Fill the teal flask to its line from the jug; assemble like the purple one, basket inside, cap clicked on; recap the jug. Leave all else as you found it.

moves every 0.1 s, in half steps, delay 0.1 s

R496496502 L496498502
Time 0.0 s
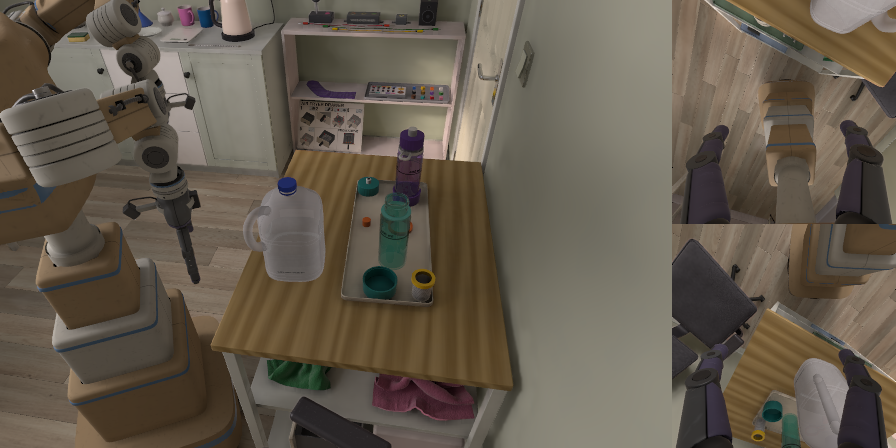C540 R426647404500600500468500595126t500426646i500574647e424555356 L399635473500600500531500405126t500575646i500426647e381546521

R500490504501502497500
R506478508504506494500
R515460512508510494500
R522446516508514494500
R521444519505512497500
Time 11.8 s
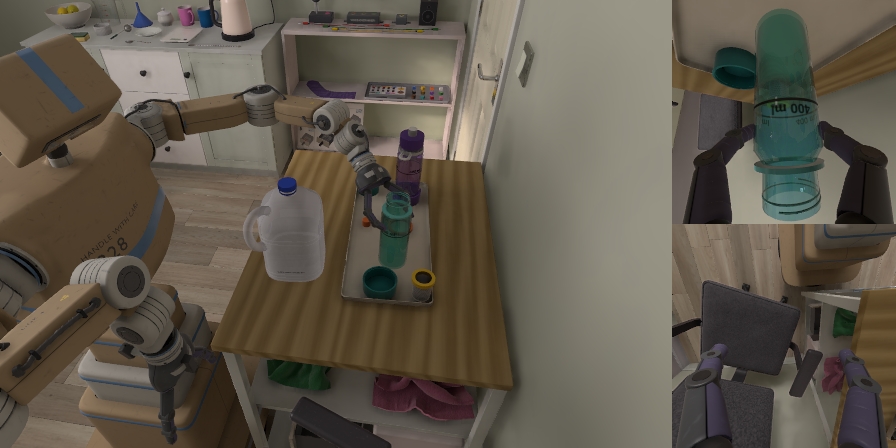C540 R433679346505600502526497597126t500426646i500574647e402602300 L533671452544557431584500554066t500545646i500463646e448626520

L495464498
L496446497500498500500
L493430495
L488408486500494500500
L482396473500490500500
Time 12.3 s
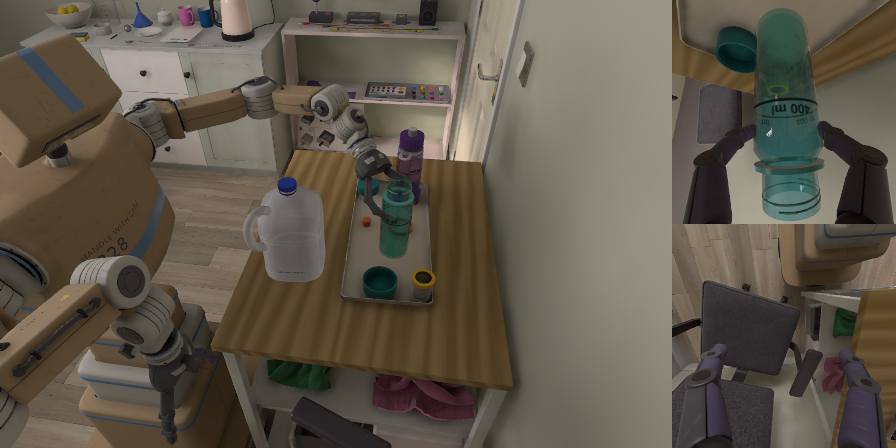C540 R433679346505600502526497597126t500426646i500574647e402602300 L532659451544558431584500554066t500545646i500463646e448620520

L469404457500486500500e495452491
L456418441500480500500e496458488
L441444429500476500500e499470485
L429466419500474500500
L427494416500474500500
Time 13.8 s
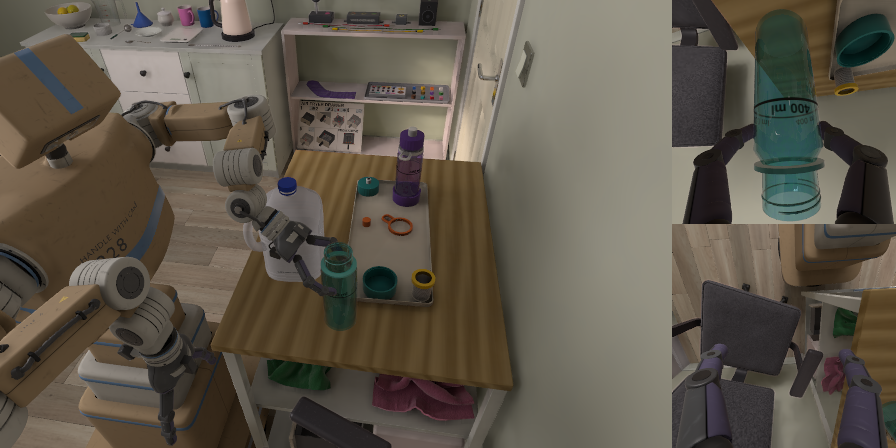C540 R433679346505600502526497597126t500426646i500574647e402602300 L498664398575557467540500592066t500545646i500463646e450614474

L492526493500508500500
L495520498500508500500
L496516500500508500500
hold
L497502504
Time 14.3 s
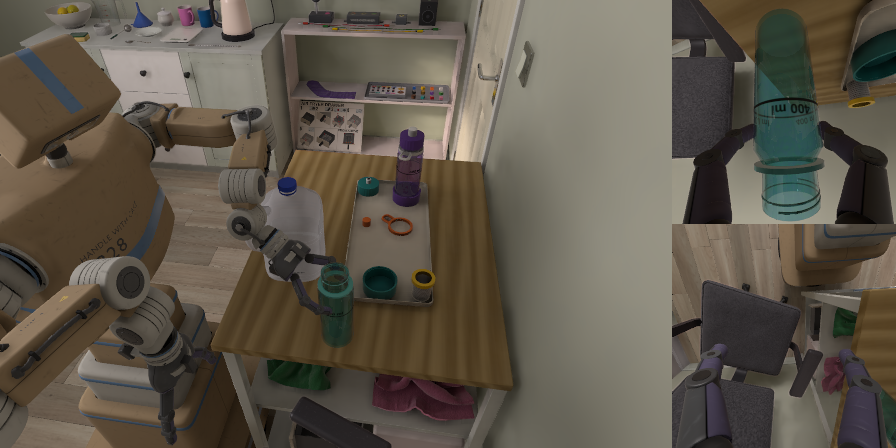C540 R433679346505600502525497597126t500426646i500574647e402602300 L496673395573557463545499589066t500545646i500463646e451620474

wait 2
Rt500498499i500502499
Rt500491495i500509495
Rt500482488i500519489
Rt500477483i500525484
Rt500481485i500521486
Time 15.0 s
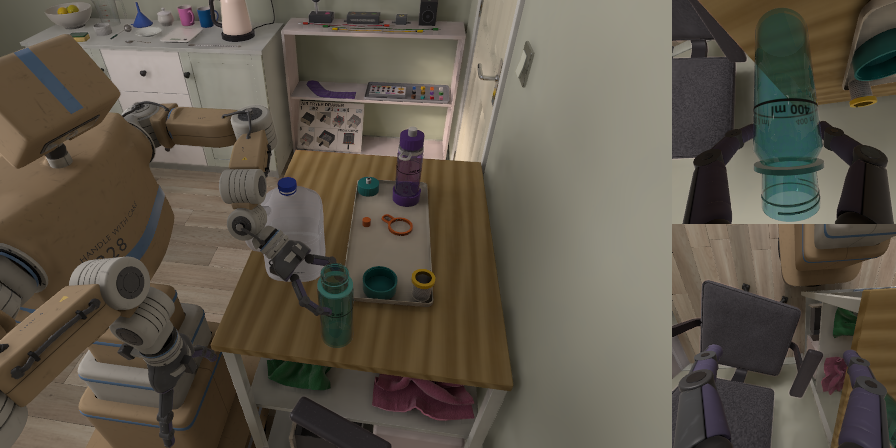C540 R433679346505600502526497597126t500417641i500581643e402602300 L496673395573557463546499589065t500545645i500463646e451620474

Ri500513490
hold
hold
hold
R499496503 L498500505t500481498i500529493
R499494503e498492501 Lt500499500i500501500
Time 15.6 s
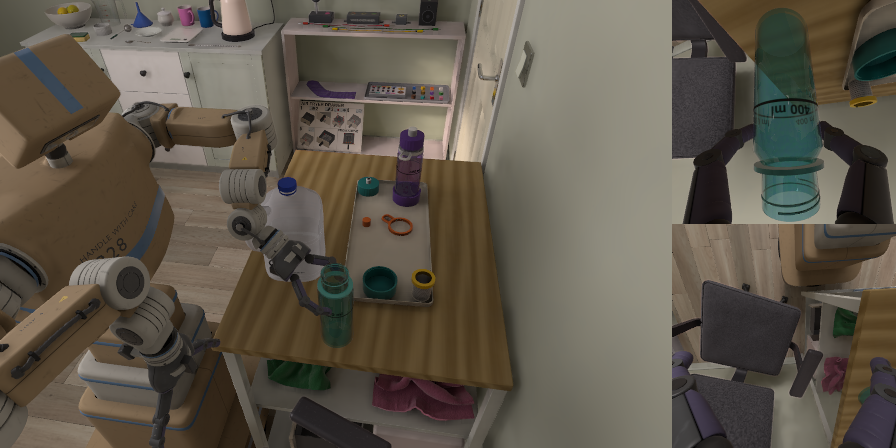C540 R433679346505600502526497597126t500398627i500600630e402602300 L496673395573557463546499589066t500545645i500463646e451620474

Lt500502500i500498500
Lt500504500i500497500
Lt500510500i500488500
R497498504500498500500t500505504i500494503 L496496505t500514500i500483500
R498498514504492498500e499494503 L487486509503504501500t500507500i500483499
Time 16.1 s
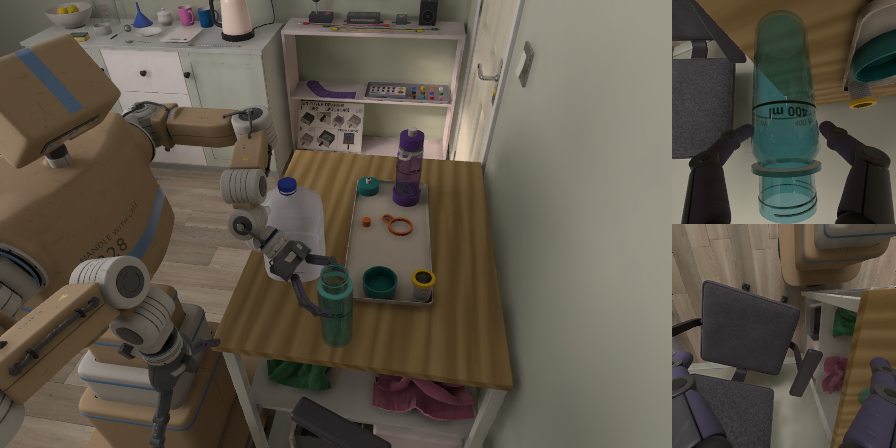C540 R433679346505600502525497597126t500399627i500600630e402601301 L496673395573558463546499589081t500552646i500454647e451620475

R500498527508484498500i500495503e497488504 L478472514509508500500t500501500i500493500
R503496541513470495500e495484503 L468452521521516501500i500499500
R504494552519460493500t500503502e495494498 L461436529532524501500i500503500e487422509
R505490563528452488500e492510488 L456420536544536502500i500502500e471382517
R505488567532446484500e491530478 L454410542554548504500t500493500i500506500e455364526
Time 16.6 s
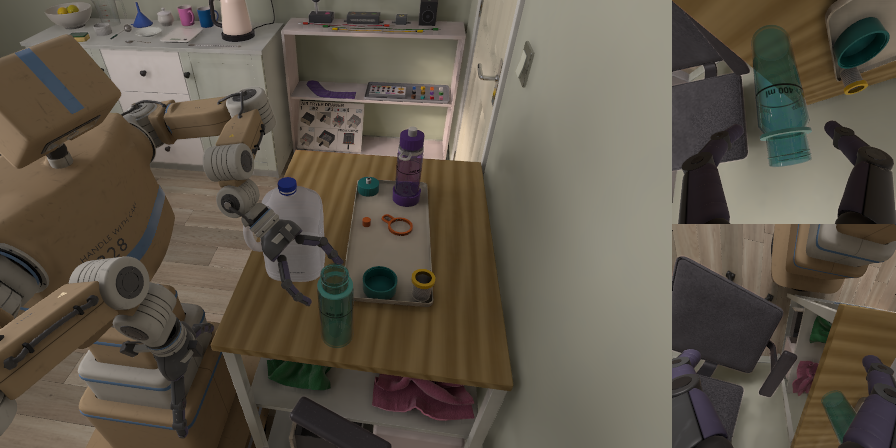C540 R434679356507599515500485599126t500404631i500594633e401598301 L489663400567564463559485580095t500556646i500444646e450610477

R508486572534442478500 L454404546561558505500t500489500i500513500e450378530
R512488572535444475500 L455406548561564505500i500513500e445398528
R520490573535446473500 L460410550558568504500t500493500i500511500e443416525
R523494576535448471500 L462414553556574505500t500496500e438424519
R531496578531452468500 L463422559555580503500t500496500e438432514
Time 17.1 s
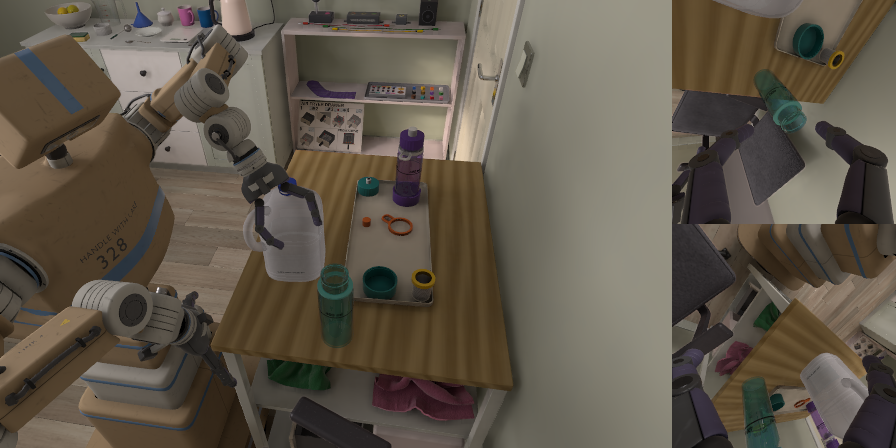C540 R438676376509587549447463576126t500406632i500594634e400607297 L477640412546584471589458519070t500544646i500458646e437580485

R536500578530458467500 L468432564555584501500t500503501i500506500e443444507
R539506581530462467500 L473450570554590499500t500492500i500518498e451458505
R543510579531468468500 L480468571551594499500t500495500i500506500e458468506
R547512579530472471500 L487484572546596499500t500497500i500496501e465476507
R548514576530476471500 L493498569543598500500i500490501e478486505
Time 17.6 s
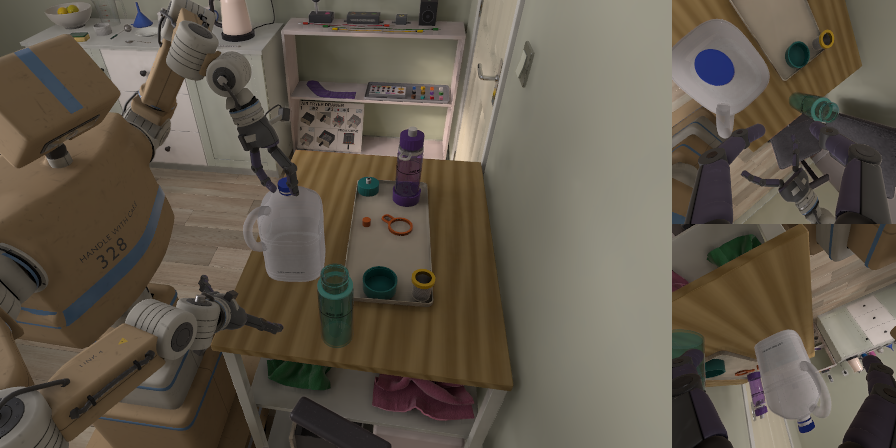C540 R449677397509567574414467540126t500406632i500594634e408618301 L470627430529595485566469431052t500538646i500470646e422566489

R548516576531480473500 L494506564539602502500e487492502
R549518578531484473500 L498510557535604507500
R547518577531488473500 L500512552531604511500e500500491
R546520576531488473500 L500514547525606514500e506504486
R537518568529490474500 L500516538519598515500e511510483
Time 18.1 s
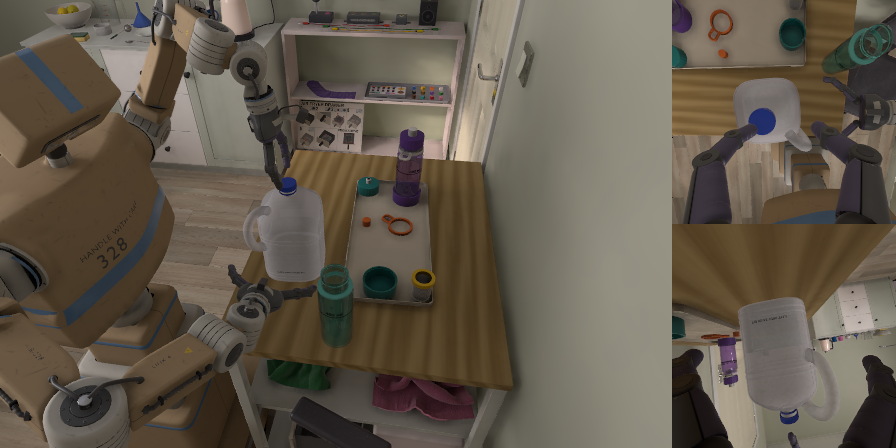C540 R462681418507542591403483516126t500406632i500594634e418633312 L469630446514599496480499402063t500540646i500460647e418563490

R528516564527494475500 L500516534514588515500e511510478
R517512550521496480500 L499514525509568513500
R508508537516498483500 L499514516504548512500
R501502520 L497508508501526506500
R499500507503500496500
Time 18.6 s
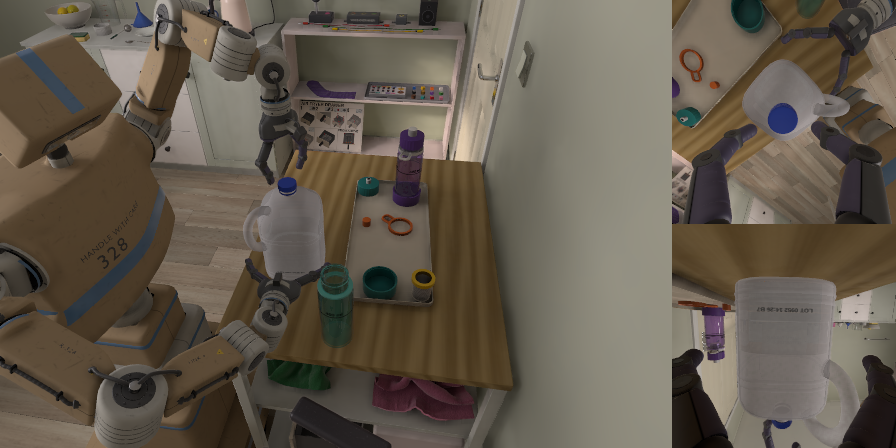C540 R468685432508522597400499508126t500406632i500594634e423647325 L470634453500600500425500434063t500540646i500460647e419564487

hold
hold
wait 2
R496496502
R496494502 L498500501
hold
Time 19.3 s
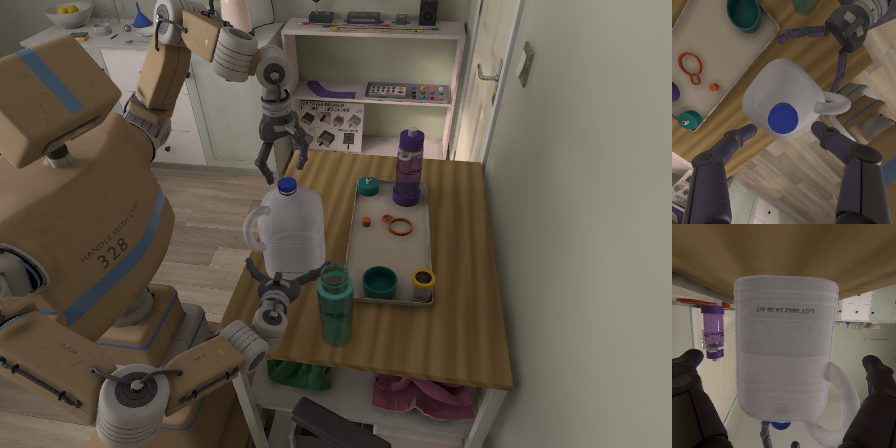C540 R468684432508521597400500508126t500406632i500594634e423648326 L470634453500600500424500435063t500540646i500460647e419564487

hold
hold
R500498518i500497502 L496508502500516500500
R500500536500498500500t500506504i500488507 L496518502501530502500
R501502545500496500500t500509507i500490507 L497524504500526500500
R502502544t500510508i500494504 L497522504500516500500
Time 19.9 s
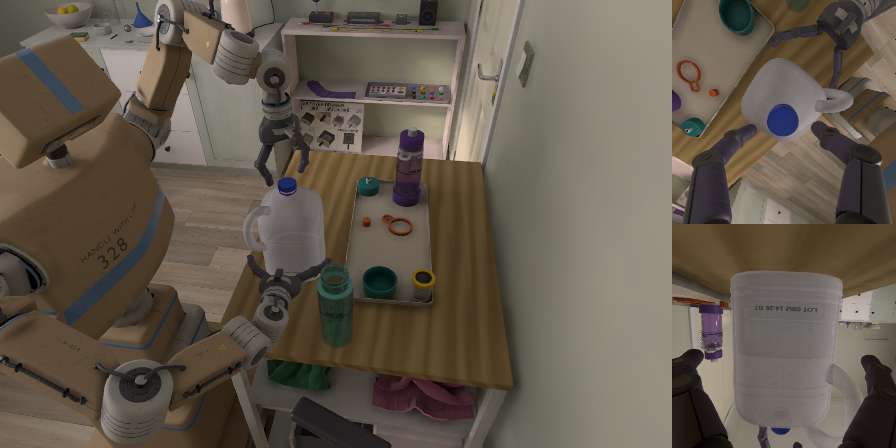C540 R468684436507521598400500507126t500407633i500591635e424648329 L469637453500600500417500444063t500540646i500460647e420565488

R501502538t500503503i500497503 L496520502500508500500
R499502530t500502502i500496503 L497518499500504500500
R498500519t500503502i500495503 L497510499
Rt500504503i500494504
Rt500504503i500494503
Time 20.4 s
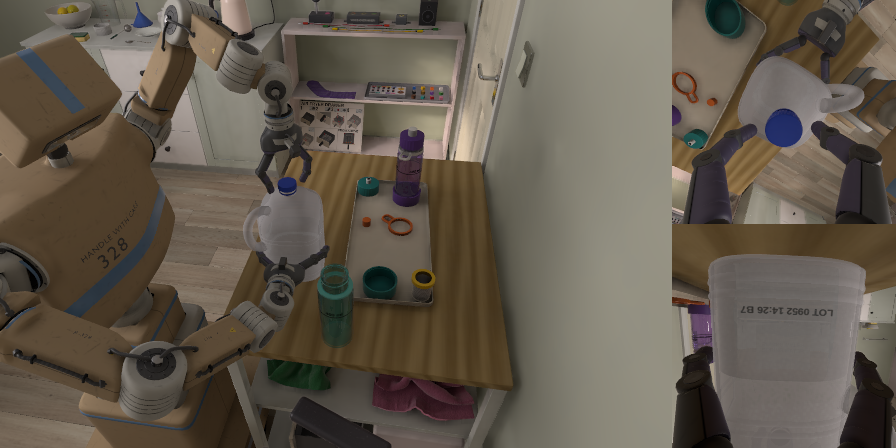C540 R469686445506521598400500506126t500415640i500582642e426650337 L470642453500600501413500451063t500540646i500460647e422566490

Rt500504502i500499500
R498496501t500504502
Rt500508503i500483506
Rt500518506i500465510
Rt500527507i500450509
hold
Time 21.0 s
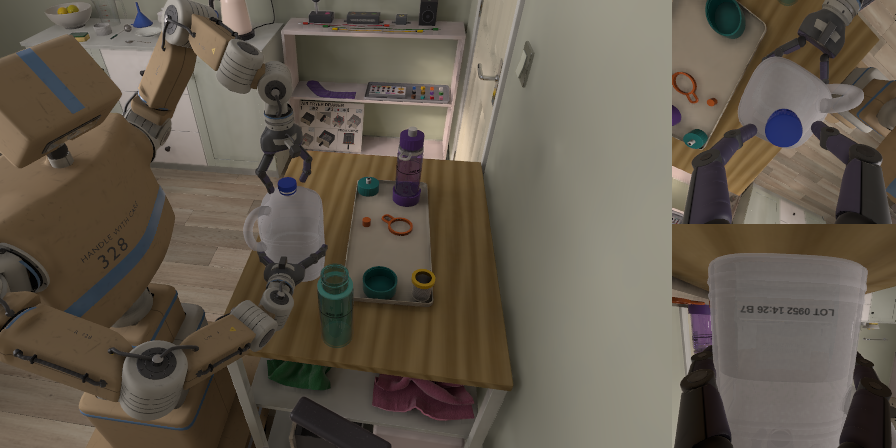C540 R469686445506521598400500506126t500420643i500579643e426650337 L470642453500600500413500451063t500540646i500460647e422566490

Rt500527507
Rt500526507
hold
hold
hold
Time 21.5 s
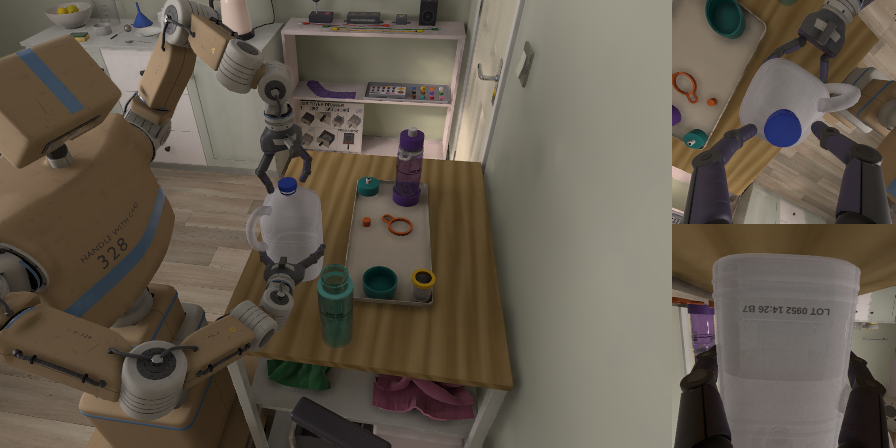C540 R469686445506521598400500506126t500425645i500573646e426650337 L470642453500600500413500451063t500540646i500460647e422566490

hold
hold
L498496501500520500500t500496500i500505500
L499496503500536500500t500487498i500518497
L499498503499526498500t500495500i500505500
L496500502499510498500t500495500i500505500
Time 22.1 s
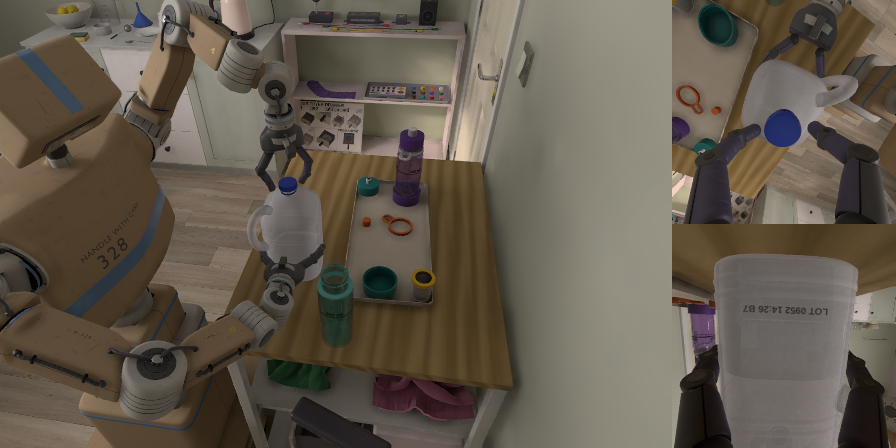C540 R469685445506521598400500506126t500425645i500572646e426650337 L470642453500600500406500465047t500533646i500469646e422566489

Lt500496501i500498501
L498498501
Lt500495500
Lt500494500
Lt500493498i500509498
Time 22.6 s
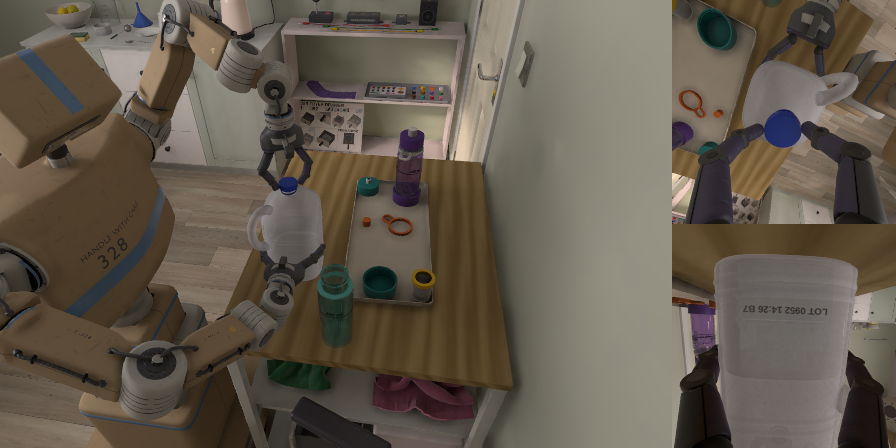C540 R469685445506521598400500506126t500425645i500571647e426650337 L470642453500600500406500467043t500528646i500469646e421565490

R498498501 Lt500481494i500527492
Lt500470486i500542481
Lt500466483i500545476
L498496501500480500500t500465483i500546476
L500496500500454500500
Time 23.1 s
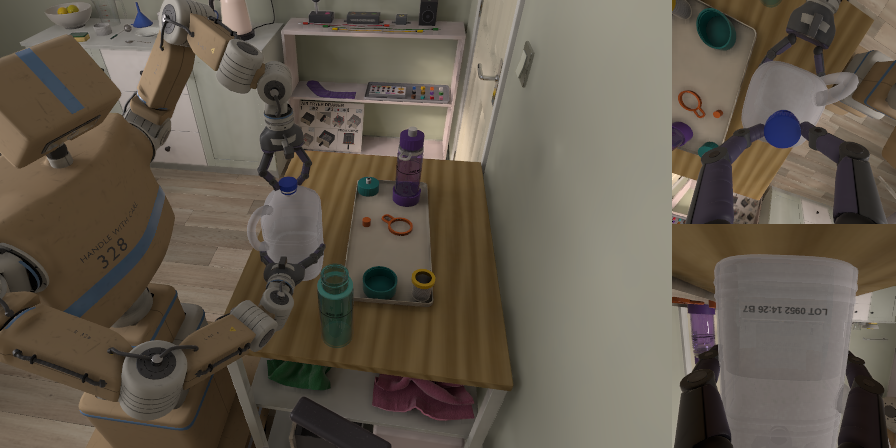C540 R469686445506521598400500506126t500425645i500571647e426650337 L470642453500600500406500465036t500525645i500472646e421566490

L498496501500424500500
R498498501500500500500 L498496501500400500500
Rt500525505i500460505 L498496501500390500500
L498496501500390500500
L496496502500390500500
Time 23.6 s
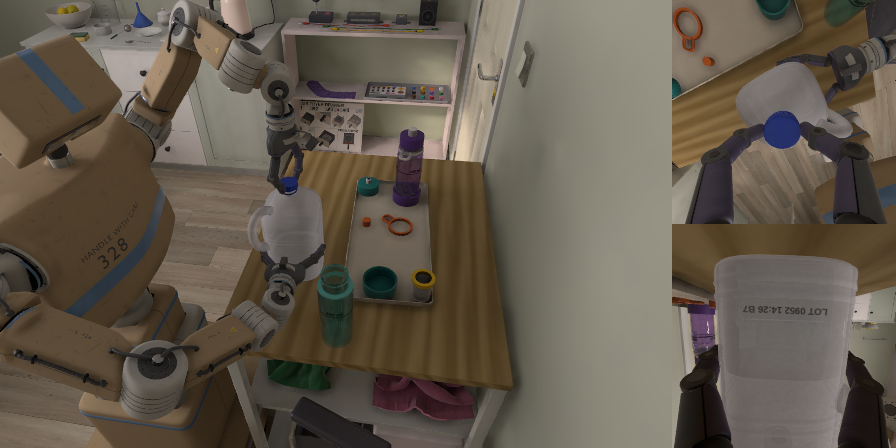C540 R469686445505521598400500506126t500425645i500571647e426650337 L471642453500600500460500408036t500524645i500472646e425568491

L496496502500390500500e513510495
L496496502500388500500e504502491
L496496500500388500500e500500491
L496496500500390500500e500500491
L496496500500390500500e503502492
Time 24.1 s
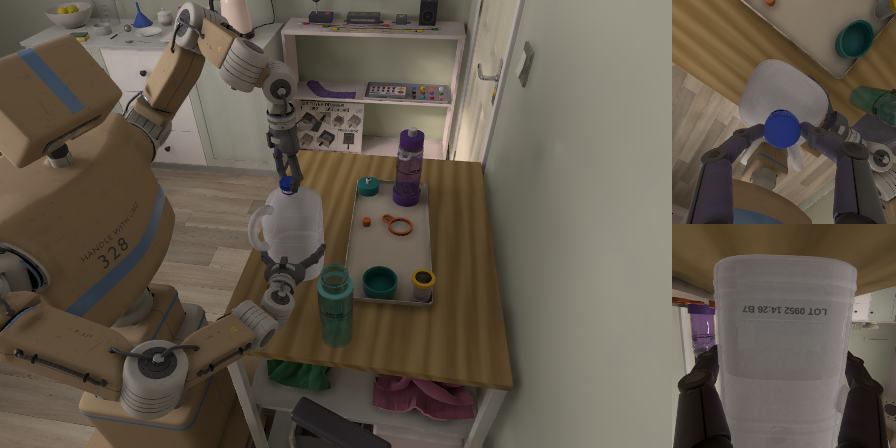C540 R469686445506521598400500506126t500425645i500571647e426650337 L471642454500600500559500419036t500524645i500472646e427570491

L497496499500390500500e505504493
L497496499500388500500e504504494
L497496499500388500500e502502495
L497496499500388500500e502502495
L496496497500388500500e504502494
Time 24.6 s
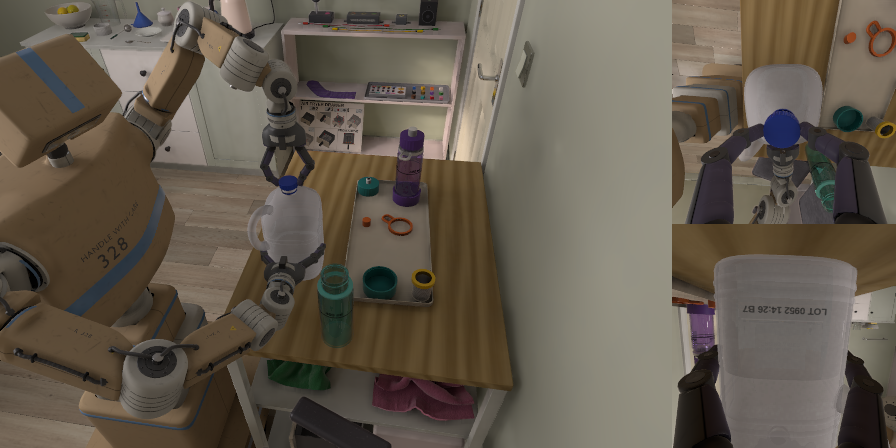C540 R469686445506521598400500506126t500425645i500571647e426650337 L471642454500600500600500508036t500524645i500472646e427570491

L496496497500388500500e502502495
L496496497500390500500e502502495
L496496497500390500500e503502496
L496496497500388500500e503502496
Rt500526506i500462505 L496496497500390500500e502502495
